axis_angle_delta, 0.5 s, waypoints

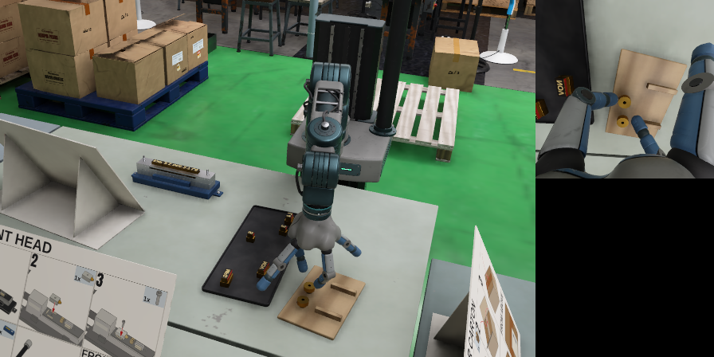R 709 120 911, 0 0 -100, 66 75 0, 39, tips 0 -29 157, 124 0 138, 0 29 157, -124 0 138. Base. Camera 1657 306 1703, -83 -26 -50, -32 95 4

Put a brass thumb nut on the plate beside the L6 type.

position: 0.1 -0.1 -3.0; gripper: 4.0; thumb: 0.0 0.0 0.0; index: 0.0 0.0 0.1; middle: 0.0 0.0 0.0; ring: 0.0 0.0 0.0
base: 0.0 0.0 0.0
